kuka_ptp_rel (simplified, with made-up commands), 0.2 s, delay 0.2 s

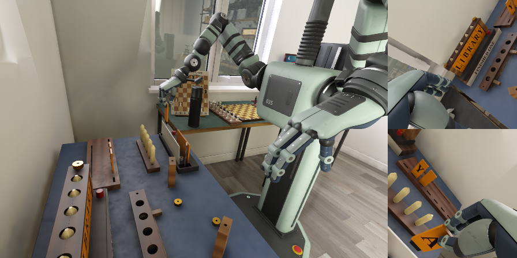R joints 155 40 25 128 41 11 -19, 481 -250 208, 5 -3 -100, 100 -1 5, 0, tips 13 32 104, 20 45 106, 6 45 106, -8 36 47. L joints 159 0 -48 108 -51 -21 -23, 474 356 309, 1 0 -100, -97 26 -1, 81, tips 13 10 103, 18 -89 104, 3 -89 105, -11 -90 102. Torso joints 580. Base. Camera 729 503 463, -42 -81 -41, -90 42 10

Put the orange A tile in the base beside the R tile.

R: PTP_REL {A1 -6.18, A2 -0.51, A3 -1.16, A4 2.10, A5 -2.25, A6 8.54, A7 0.72}
L: PTP_REL {A1 0.09, A2 -0.03, A3 -0.05, A4 0.07, A5 -0.03, A6 -0.03, A7 -0.03}
